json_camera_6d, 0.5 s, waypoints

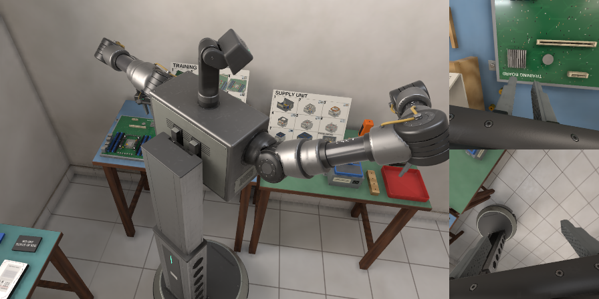R 541 47 1101, -5 69 73, 74 51 -43, 110. L -417 -206 1819, 8 72 69, -94 -17 29, 24. Base. Camera 2129, 4 -69 -73
{"right": {"position": [0.541, 0.047, 1.101], "rotation": [0.668, -0.519, 0.533, 0.742, 0.510, -0.435], "gripper": 0.110}, "left": {"position": [-0.417, -0.206, 1.819], "rotation": [-0.323, 0.670, -0.669, -0.943, -0.167, 0.288], "gripper": 0.024}, "base": [0.000, 0.000, 0.000]}

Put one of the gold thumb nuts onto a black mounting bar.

{"right": {"position": [0.541, 0.046, 1.101], "rotation": [0.668, -0.518, 0.533, 0.742, 0.510, -0.435], "gripper": 0.110}, "left": {"position": [-0.362, -0.226, 1.874], "rotation": [-0.377, 0.660, -0.650, -0.921, -0.192, 0.339], "gripper": 0.024}, "base": [0.000, 0.000, 0.000]}
